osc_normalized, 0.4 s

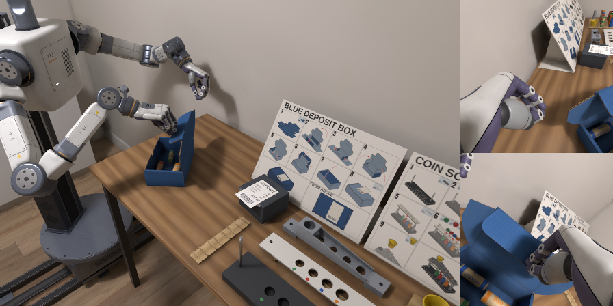R 574 -150 963, 39 10 -91, 89 23 40, 0, tips 15 40 125, 23 47 125, 6 48 124, -10 40 63, -21 40 57. L 617 94 976, 7 -50 -86, -100 -2 -7, 0, tips 16 -43 124, 23 -53 125, 6 -50 125, -10 -41 61, -21 -40 55. Base. Camera 914 -1066 1553, -12 80 -58, 99 15 0

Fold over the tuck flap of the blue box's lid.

[-0.005, -0.033, 0.057, 0.011, 0.015, 0.007, 1.00, 0.001, 0.058, -0.025, -0.008, -0.027, -0.013, -0.006, -0.025, -0.013, 0.000, 0.005, -0.010, -0.003, 0.001, -0.015, 0.000, 0.000, 0.000, 0.000, 0.000, 0.000, 1.00, 0.000, 0.000, 0.000, 0.000, 0.000, 0.000, 0.000, 0.000, 0.000, 0.000, 0.000, 0.000, 0.000, 0.000, 0.000, 0.000, 0.000, 0.000]
